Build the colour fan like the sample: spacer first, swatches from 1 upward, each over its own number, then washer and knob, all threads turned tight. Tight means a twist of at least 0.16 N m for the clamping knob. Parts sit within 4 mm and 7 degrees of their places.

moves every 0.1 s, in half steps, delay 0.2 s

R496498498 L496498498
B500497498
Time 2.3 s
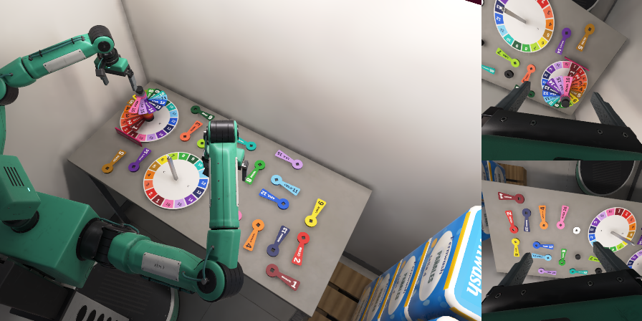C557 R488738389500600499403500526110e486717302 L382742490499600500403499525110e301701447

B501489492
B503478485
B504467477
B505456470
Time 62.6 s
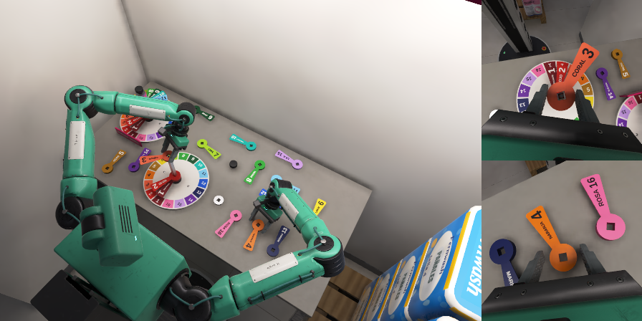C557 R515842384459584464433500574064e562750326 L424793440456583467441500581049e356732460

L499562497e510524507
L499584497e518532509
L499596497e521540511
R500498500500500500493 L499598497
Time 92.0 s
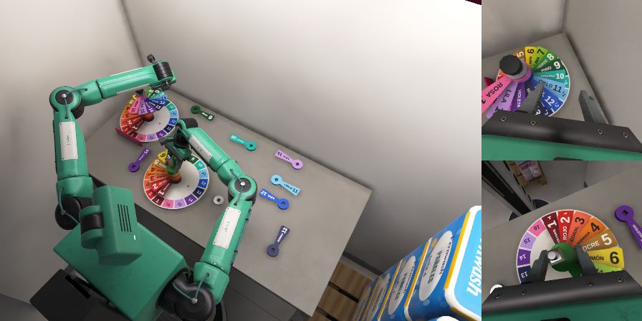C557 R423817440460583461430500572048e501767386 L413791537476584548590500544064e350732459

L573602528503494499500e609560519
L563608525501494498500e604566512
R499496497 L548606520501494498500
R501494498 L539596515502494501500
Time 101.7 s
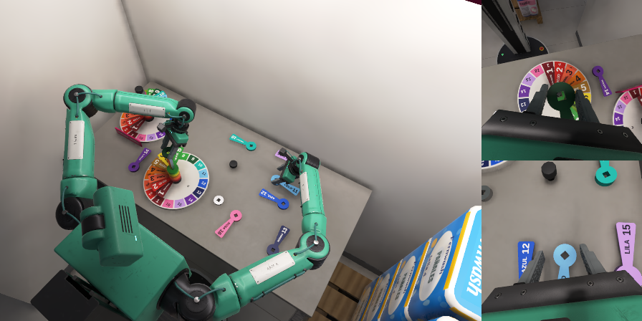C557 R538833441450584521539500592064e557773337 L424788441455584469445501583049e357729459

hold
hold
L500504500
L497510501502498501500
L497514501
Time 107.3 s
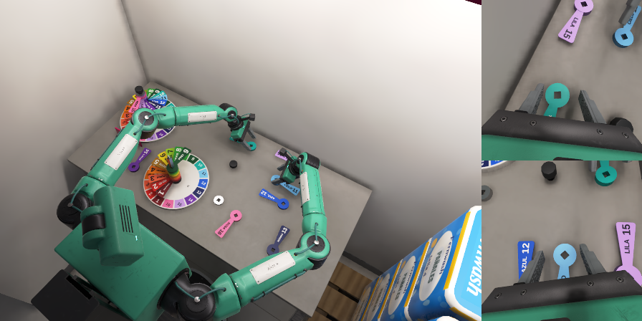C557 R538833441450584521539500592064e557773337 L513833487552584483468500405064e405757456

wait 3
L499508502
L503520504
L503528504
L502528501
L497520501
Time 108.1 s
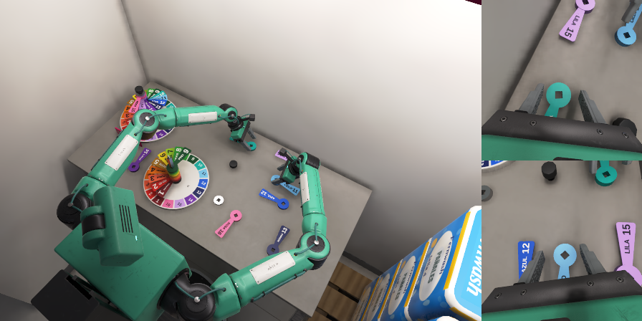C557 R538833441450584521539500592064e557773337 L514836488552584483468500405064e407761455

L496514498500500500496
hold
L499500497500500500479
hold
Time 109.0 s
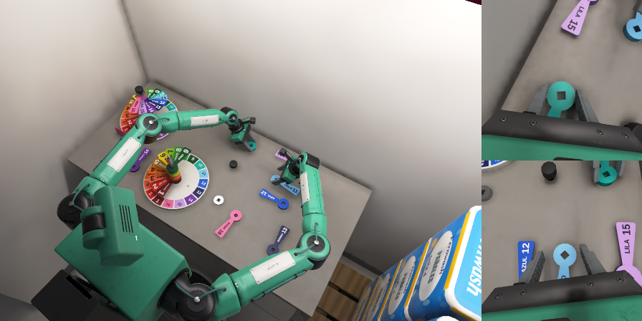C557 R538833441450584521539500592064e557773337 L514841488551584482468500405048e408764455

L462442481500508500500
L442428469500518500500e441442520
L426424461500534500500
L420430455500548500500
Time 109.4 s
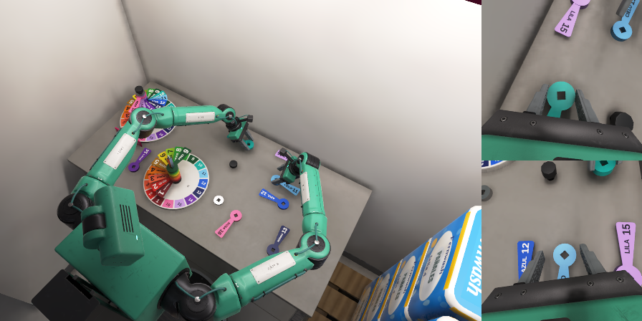C557 R538833441450584521539500592064e557773337 L509833485551584481465500406048e403758457

L421438456498556499500
L422446459497560501500
R498498499 L422448459499562502500
L423448457500562500500e474482503
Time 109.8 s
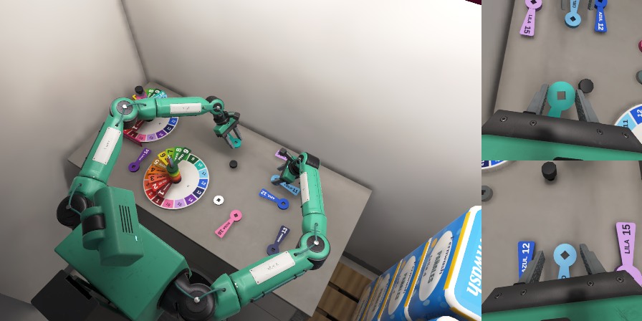C557 R538833441450584521539500592064e557773337 L491818476540584463431500427048e386748461

L422448454498564499500e479480501
L421448456497564501500
L421452456499564502500
L420452458499564502500
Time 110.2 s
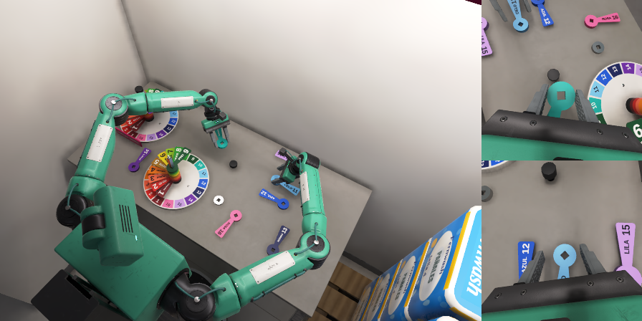C557 R538833441450584521539500592064e557773337 L475808467520584449407501464048e379743462

L421452456499564502500
L420452458499562502500e484476496
L420454458500562500500e484474496
L420454458500562500500e478476495
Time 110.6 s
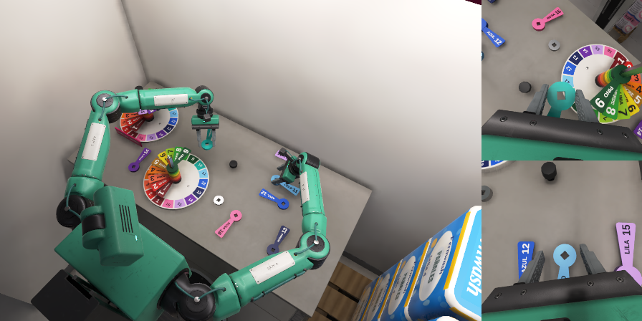C557 R538833441450584521539500592064e557773337 L459799458496584446400500508048e373738461

L420456455499562502500e478478495
L418456454499560502500e473480495
L417460456497552501500e464484495
L417468456497542501500e453486495
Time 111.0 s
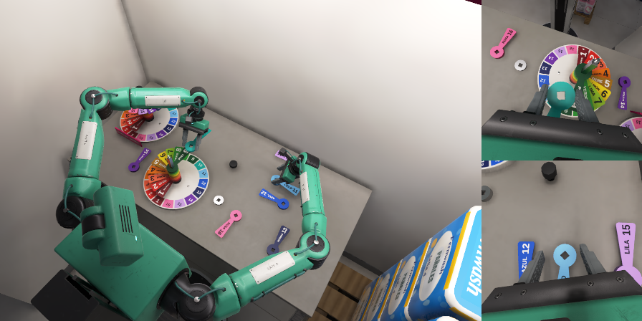C557 R538833441450584521539500592064e557773337 L445791451476584452410500545048e368734461

L424484460499528502500
L435498465499516502500
L456506476500508500500
L474508485
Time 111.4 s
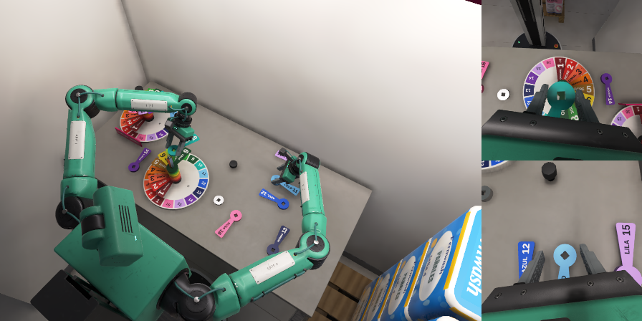C557 R538833441450584521539500592064e557773337 L427786442463584459426500567048e355731459

L488504492
hold
L499498497
hold
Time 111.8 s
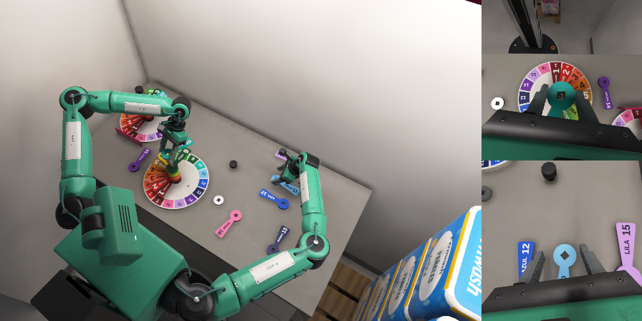C557 R538833441450584521539500592064e557773337 L424788440463584460427500568048e352732459

hold
hold
L499500497
hold
hold
L501498498
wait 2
R498512499 L498504499
R497526501 L500508500
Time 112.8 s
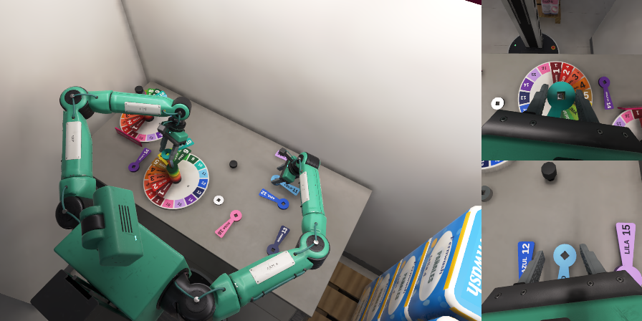C557 R538833441450584521539500592064e557773337 L424788440463584460427500568048e352732459

R496538503 L500514500
R497536501 L500516500
R498528499 L498518499
R499518497500500500496 L497518496e508504502
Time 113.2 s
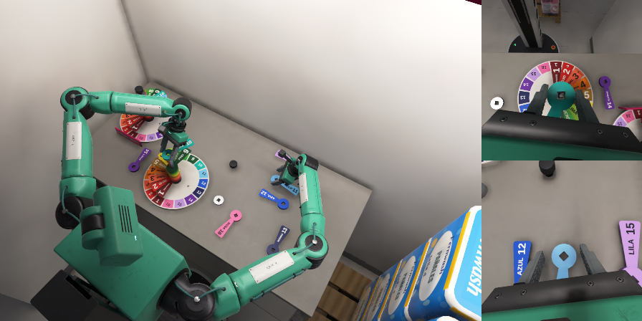C557 R538839441450584521539500592064e555776338 L424790440463584460427500568048e352734460

R499508497 L497520496
R498502499501500498482 L499526497
L499542497
L498558499
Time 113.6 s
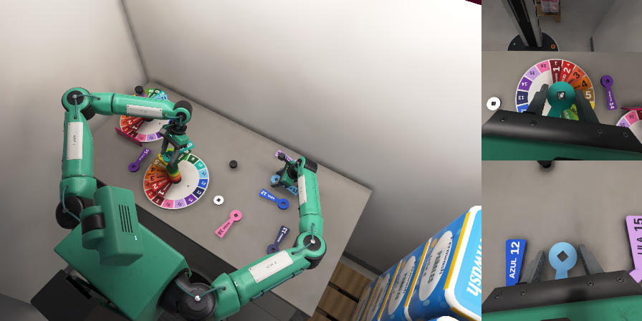C557 R537843441449584521539501592060e555778338 L424794440463584460427500568048e352734460

L498564499e514526507
R499498497500500500493 L499558497
R499498497500500500504 L499542497
R499496497 L499528497
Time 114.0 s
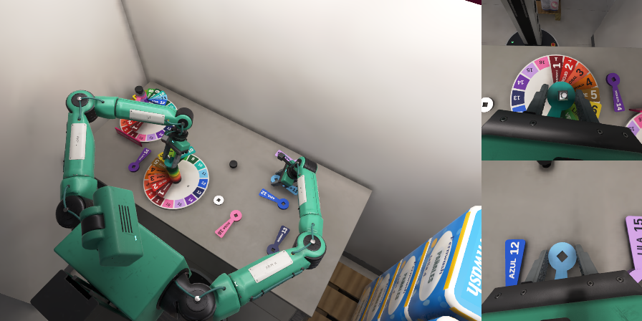C557 R537843441450584521539500592048e555778339 L424805440463584460427500568048e354739461

R493484496 L499512497
R483468498 L499504497500500500516
R456448498500498500500
R429434498500494500500 L498498499
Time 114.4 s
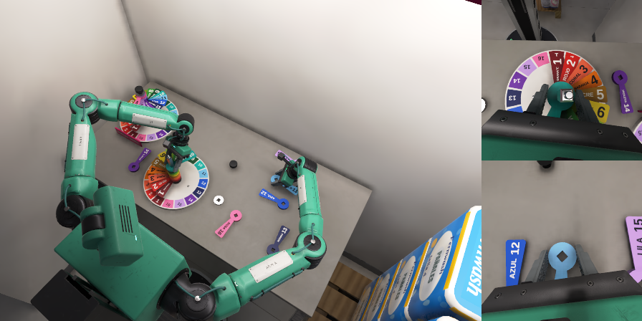C557 R537842441450584521539500592048e555777338 L424812440463584460427500568048e354742462

R405424497500486500500
R393426495499480502500e491462522 L500496500
R386430496499474502500 L507490508
R385434498500470500500 L515482519
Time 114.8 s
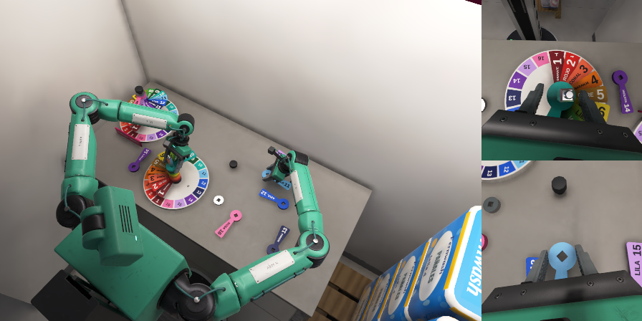C557 R521828441449584518532500595048e556769339 L424812440463584460427500568064e354742462

R385438498500470500500 L527472540500496500500
R385440498499470502500 L536468563500488500500e533490501
R386442496499470502500 L534476584500476500500e530496502
R386442496499470502500 L528492595502464501500e528504503
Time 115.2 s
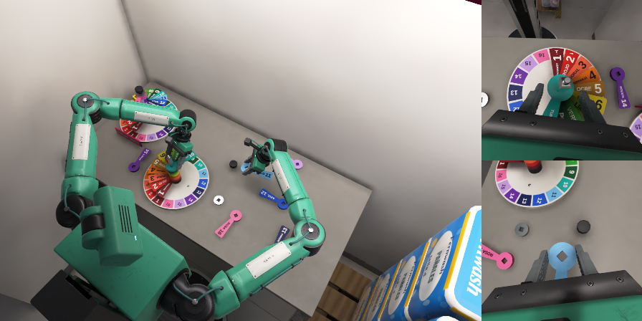C557 R497814441446584507512500599048e550763349 L428808447464584459425501566064e359741462

R383444497500470500500 L522506598502458501500
R383444497500470500500 L520514599502454501500
R384446495499470502500 L518524598500454500500
R386448496499470502500 L515530595503454499500
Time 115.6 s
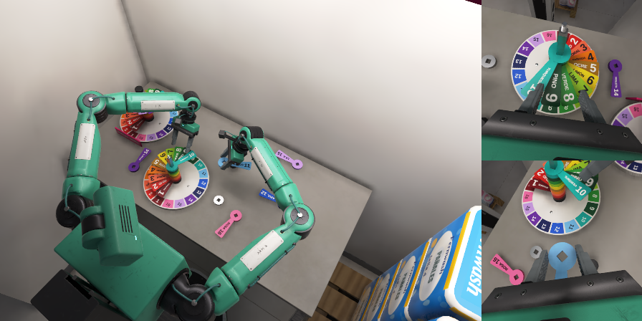C557 R473803441446584494490501600048e540758361 L434807467475583451411500545064e363743463

R383450497502470501500 L515538586503458499500
R381452496502472501500e419472560 L512542573503464499500e540534505
R386456494500478500500 L512540560502474501500e548532502
R395468494500484500500 L512534548502484501500e549534500
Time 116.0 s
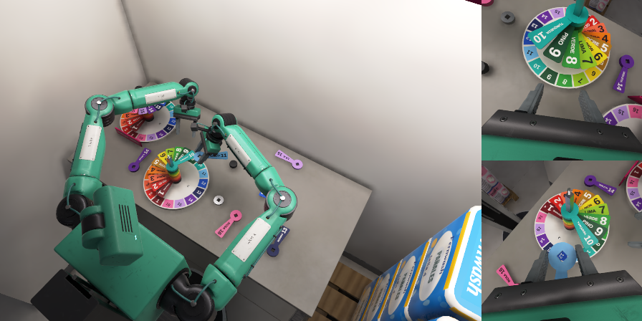C557 R449792441448583483469500595048e525752373 L438814487492583446401500515064e368750464

R412484496499490502500 L511522532e546528498
R430500496 L508512520e536516496
R454508497502498501500 L504502509
R473508495
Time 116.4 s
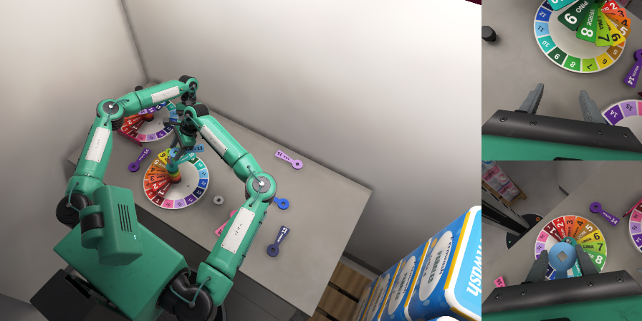C557 R430787441450583477459501591048e514749380 L440820496497584445400500505064e375754464

R488504496
L500498496500498500500
hold
hold
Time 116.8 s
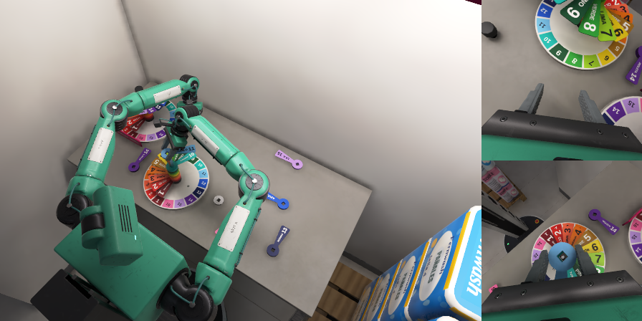C557 R423789441450583477458500591048e510750382 L440820497497584446400500506064e377754463

hold
hold
R503498495 L500496496
R504498496
L500496496
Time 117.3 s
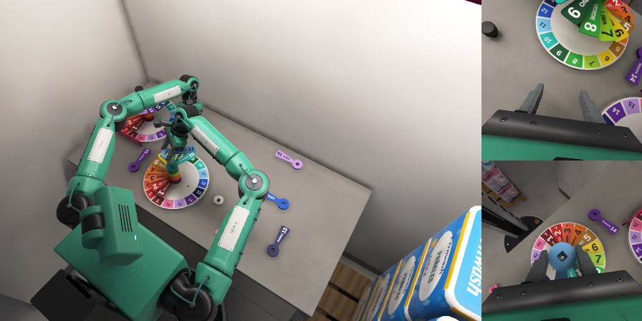C557 R423789441450583477459500591048e510750382 L440820497497584445400500505064e376755463

hold
hold
R500504496
R502508496500502500500
R504512497
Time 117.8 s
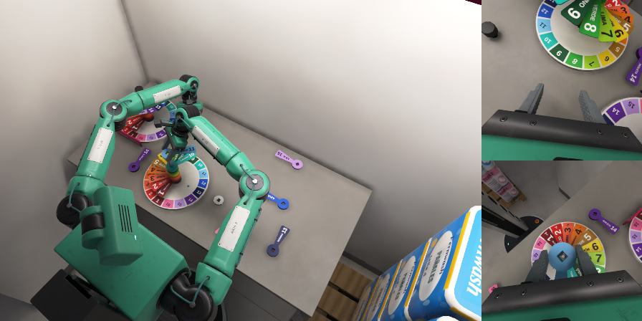C557 R423789441450583477459500591048e511751382 L440820497497584445400500505064e376754463

R502514496
R500516496
R499516497
R501518498
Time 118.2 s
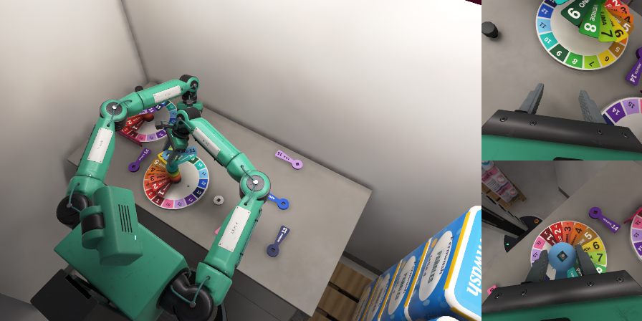C557 R424792441449583477459500591048e511752382 L440820497497584445400500505064e376754463

R502524496
R502536496
R502550496
R502554496
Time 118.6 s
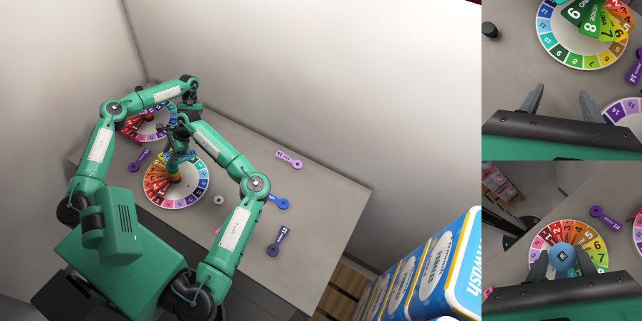C557 R423796441449583477459500591048e511754382 L440820497497584445400500505064e376754463

R502552496
R502540496
R502526496
R502510496
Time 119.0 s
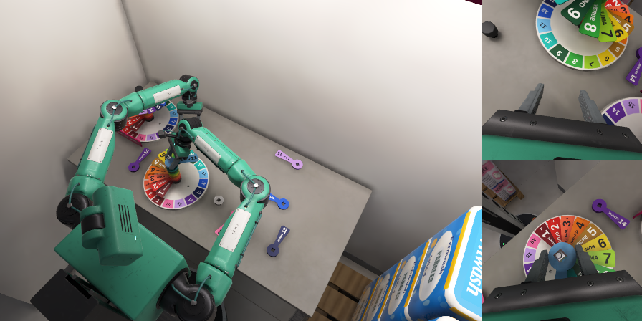C557 R423808441449583477459500591048e512762382 L440820497497584445400500505064e376754463

R502502496500500500516
hold
hold
hold
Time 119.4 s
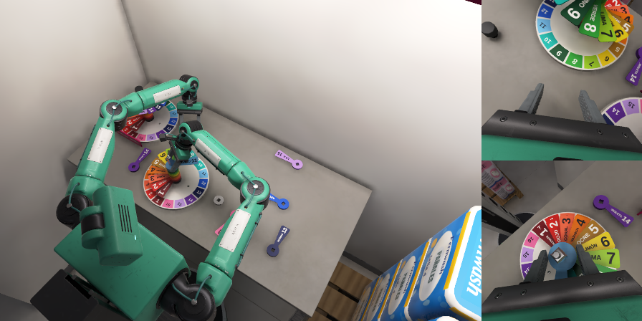C557 R423811441449583477459500591062e512763382 L440820497497584445400500505064e376754463

L503498495
L512498486
R504496497 L527500473
R511488501 L553502453
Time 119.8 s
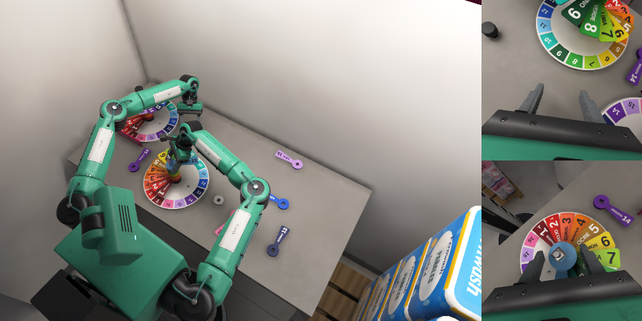C557 R424811441449583477459500591064e512763382 L441820497497584445400500505064e377754463

R526480502 L579506432501496498500
R553470493 L596506416501492498500
R578464479501498498500e553478471 L603504411500488500500e551498492
R597470455502496496500e573476456 L607504408500486500500
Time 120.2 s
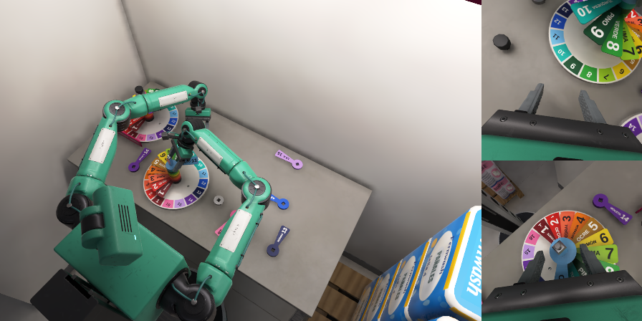C557 R429807441449583477459500591064e515761380 L456822484499584445400500502064e381755463

R606484432503494495500 L607504408500484500500
R607498420503492495500 L607504408501484498500
R605504416504488493500 L607504408501484498500
R601512414504486491500 L606504410501484498500e573506479
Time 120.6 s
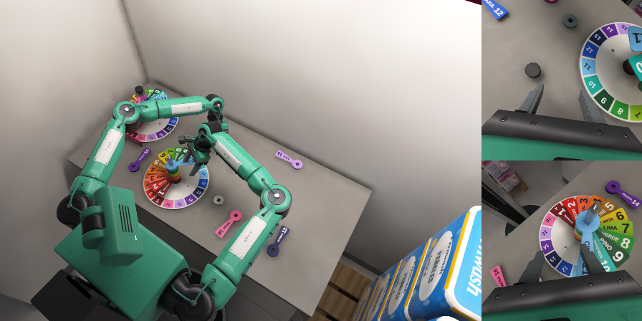C557 R450804429453585477456500590064e533757368 L478823466504584446400500491064e392754461

R599516411504486488500 L604504409500484500500e574504472
R599520409504486488500 L605504407500484500500e579508468
R599524411505486489500 L604506409500484500500e583514463
R598528412505486489500 L606506410501484498500e581512458
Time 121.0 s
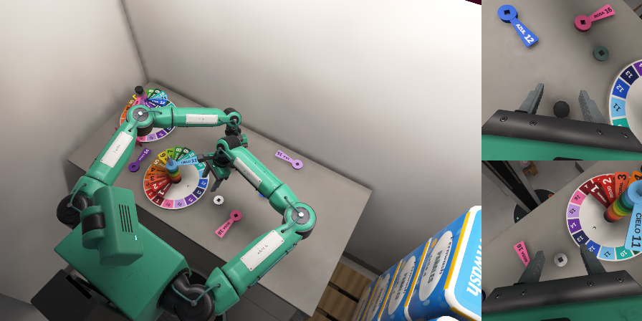C557 R471807411461589476448500585064e549757350 L500825447510584447402499480064e407755455

R593532412505486489500 L604510409501484498500e584518453
R593534412506486492500 L603512411501484498500e588522446
R592534414506486492500 L602512413499484497500e587520438
R592536414505486489500 L596514416498488499500
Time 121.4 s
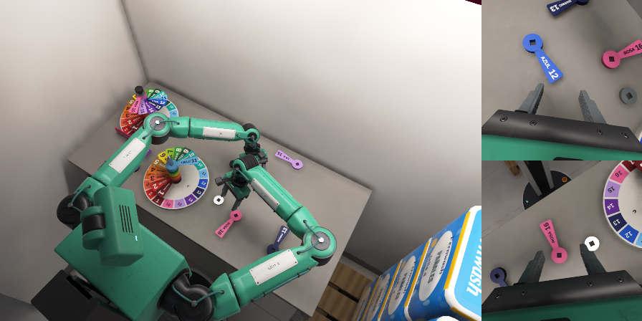C557 R489813396469592477440500580064e558757335 L520826431515584448404499471064e419756449

R590538415505486489500e529508394 L585516424500492500500
R589540417507486490500e523506388 L569516438501494498500
R588542419506488492500 L551516452501496498500
R581540424505492494500 L530514471
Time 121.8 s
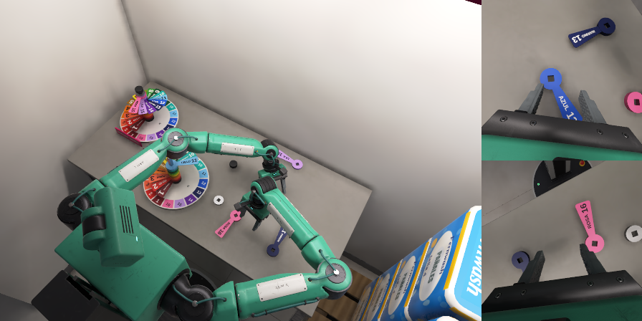C557 R509821378476595479433500574064e566760312 L540830414519584449407499463064e437761435

R572538433503494495500 L518510482
R558534446
R545530460
R529522474 L496498503
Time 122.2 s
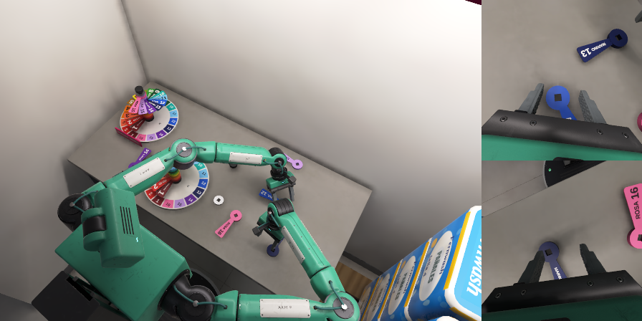C557 R527830361481596481428500570064e568763285 L547833408520584449407499462064e445766426

R514512485
R505504494 L496498498
Re501494503
R498498499
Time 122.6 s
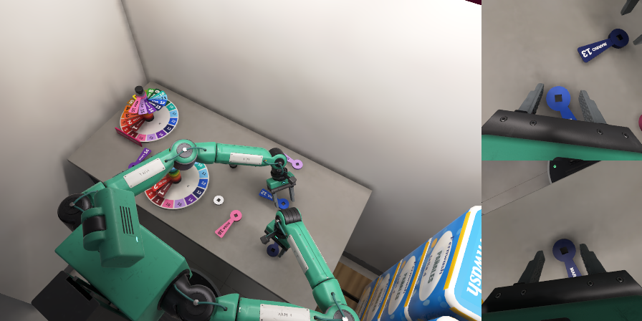C557 R531834357482596481428500570064e568764280 L547833408520584449407500462064e445766426

hold
hold
hold
R496498500 L494498499
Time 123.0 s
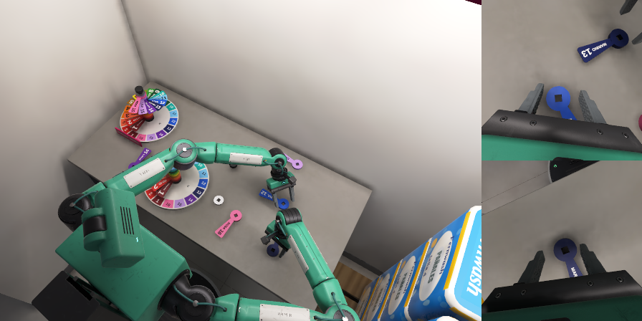C557 R532834357482596481428500570064e568763280 L547833408520584450407500462064e445766426

R492498503 L493498501
hold
hold
L496498500
hold
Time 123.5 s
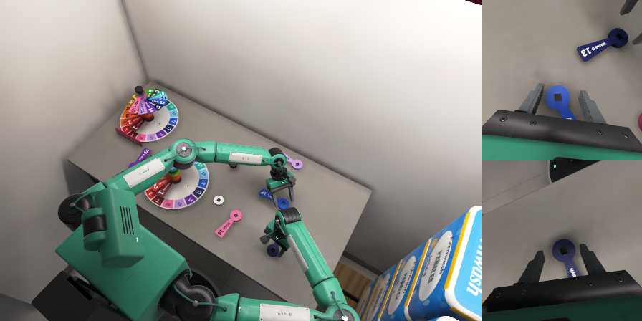C557 R531834358482596481428500570064e568763281 L546833408520584450407500462064e444766427

L496502500
L497512501
L498522504
L498526504
L498526504
L498520499
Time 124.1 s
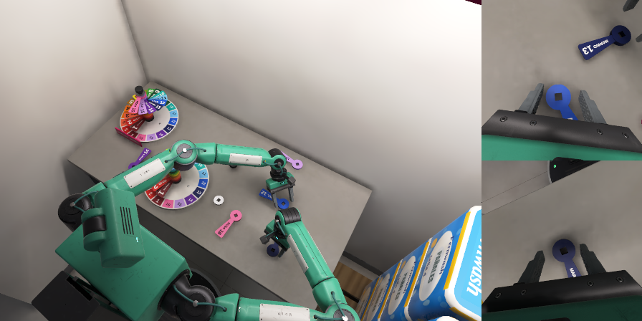C557 R531834358482596481428500570064e568763281 L546836409520584449407500462064e445768426

L496512498500500500496
hold
L496502500
hold
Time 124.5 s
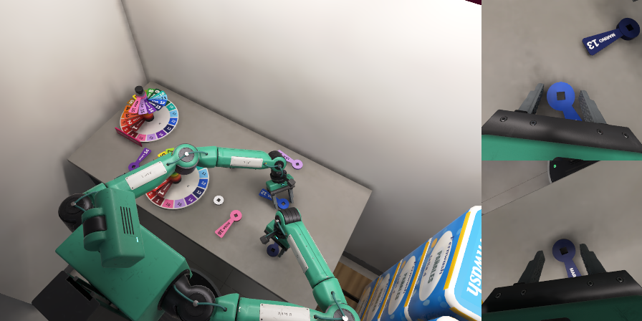C557 R531834358482596481428500570064e568763281 L547841409520584449407499462060e446771424

L496498498501500498482
hold
L496498498500500500500
hold
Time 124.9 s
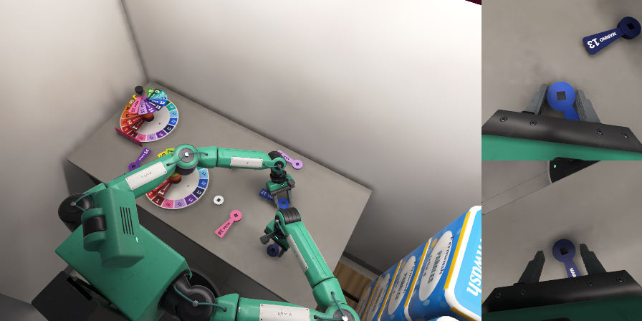C557 R531834358482596481428500570064e568763281 L547841410521584450407500462048e446771424

L494494499500500500493
L489482499500500500504
L478466504
L453446512
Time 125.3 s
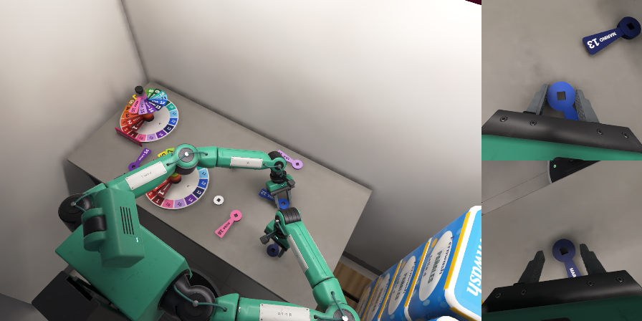C557 R531834358482596481428500570064e568763281 L546841409520584450407500462048e445771424

L427434521
L404430526
L393432527500498500500e403430577
L394438528500492500500e402430565
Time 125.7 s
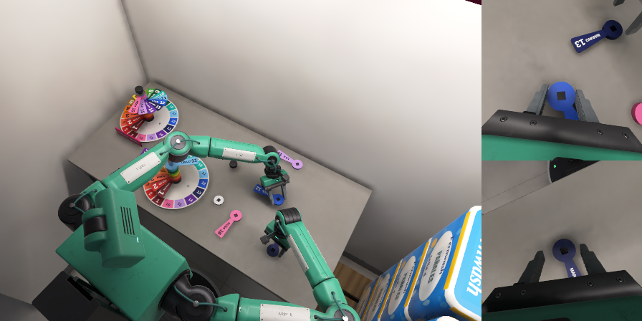C557 R531834358482596481428500570064e568763281 L536830412521584450408500462048e431758440

L402446525500482500500
L413454521499466502500
L420460520499450502500
L430466519500440500500
